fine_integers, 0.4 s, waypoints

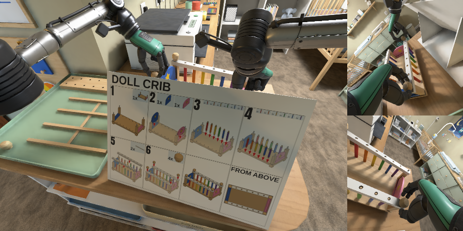R 561 -84 154, -2 0 -100, 89 -46 -1, 33, tips 11 22 124, 24 69 125, 5 71 125, -10 42 59, -21 40 53. L 644 191 158, 2 -1 -100, 2 100 -1, 20, tips 15 -29 124, 24 -64 125, 6 -64 125, -10 -43 56, -22 -42 51. Base. Head 11 34. Camera 172 18 453, 68 16 -71, 19 -98 -4
56056,-8355,15434,-26750,-16352,230,3270,1129,2228,12405,2414,6881,12486,549,7115,12515,-1031,4186,5895,-2127,3981,5290,64436,19124,15776,316,31239,-83,2002,1525,-2908,12391,2396,-6416,12502,620,-6404,12502,-1007,-4345,5557,-2197,-4178,5062,0,0,0,1992,5994

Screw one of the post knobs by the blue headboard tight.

55894,-8480,15523,-22371,-21912,81,3368,1444,2235,12403,2413,6985,12486,649,7115,12515,-1028,4057,6490,-2083,3908,5794,64365,19171,15775,315,31238,-67,534,1841,-4795,11866,2256,-5491,12204,601,-5695,12208,-1053,-4201,5612,-2152,-4157,5091,-13,-18,-5,1986,5991
